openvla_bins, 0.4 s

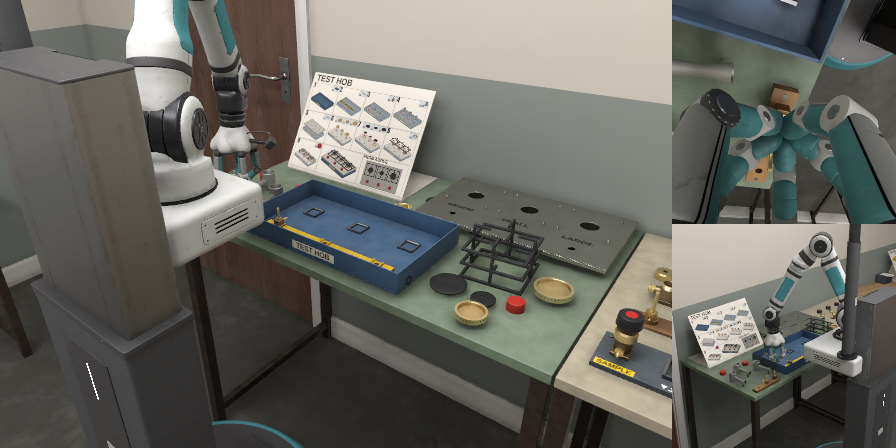R -243 -92 1309, -3 92 39, -97 7 -24, 6, tips 0 -14 141, 8 -4 140, 7 8 140, -5 7 140, -8 -4 140. Base. Camera 632, -3 -88 -47

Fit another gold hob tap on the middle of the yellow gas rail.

76 121 157 128 128 128 46 128 118 134 143 123 136 137 141 137 118 141 137 112 123 136 128 128 128
